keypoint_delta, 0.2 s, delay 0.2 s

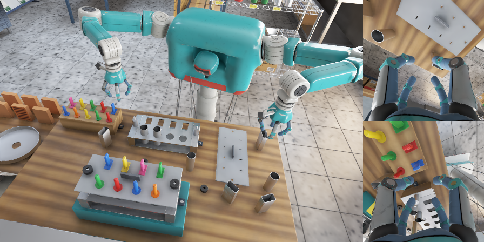R -242 638 795, 0 100 0, 97 0 25, 53, tips 0 -33 123, 33 0 123, 0 33 123, -33 0 123. L 374 626 597, 0 100 0, -93 0 37, 50, tips 0 32 123, 32 0 123, 0 -31 123, -32 0 123. Camera 810, 4 70 71, 100 -5 0

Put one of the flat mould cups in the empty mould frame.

R469524395497500495503500506t500500500i501500500m500501500r499500500 L502500498505501499497501503i500500501m500500501r500500501
